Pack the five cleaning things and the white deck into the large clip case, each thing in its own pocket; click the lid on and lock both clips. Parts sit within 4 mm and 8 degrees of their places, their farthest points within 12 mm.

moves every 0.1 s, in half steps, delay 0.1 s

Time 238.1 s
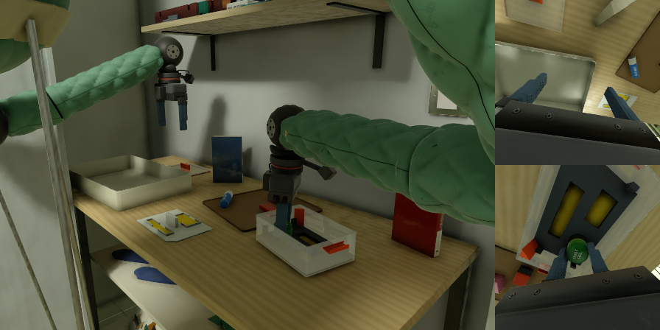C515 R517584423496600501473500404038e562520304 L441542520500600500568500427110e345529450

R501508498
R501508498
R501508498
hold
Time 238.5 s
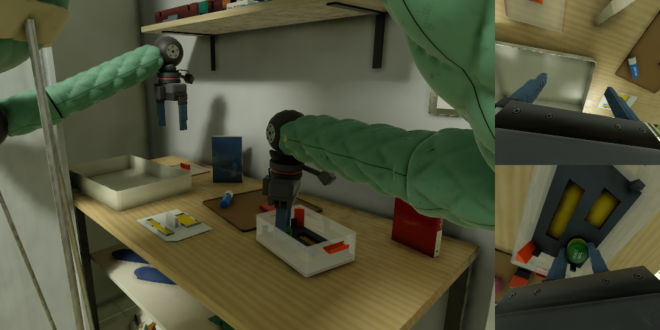C515 R517585423496600502473500404038e561521304 L441542520500600500568500427110e345529450

hold
R499498497e494506504
R499488497
R499478497501500498500
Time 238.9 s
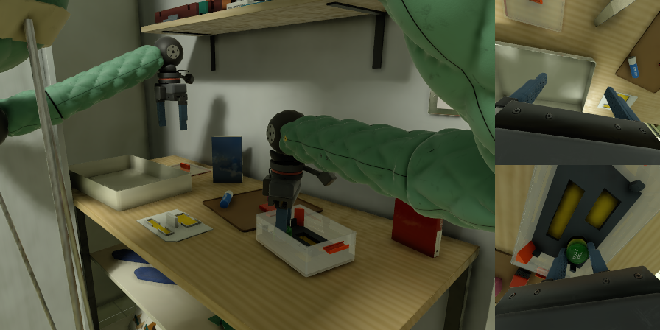C515 R517585423496600501473500404038e561521304 L442542521500600500568500427110e345529450

R501472498500500496500
R500482496
R499492497
hold
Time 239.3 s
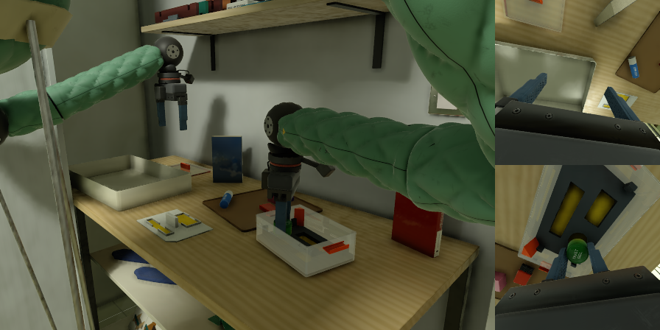C515 R517581423498600501473501404038e562520304 L441542520500600500568500427110e345529450

hold
hold
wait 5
R502506496499500497500
R502516496498500495500
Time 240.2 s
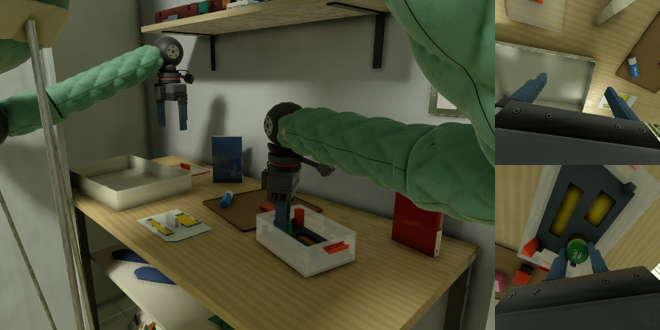C515 R517582423499600501473500404038e562520304 L441542520500600500568500427110e345529450

R499516497
R499510497
R501508498
R501508498
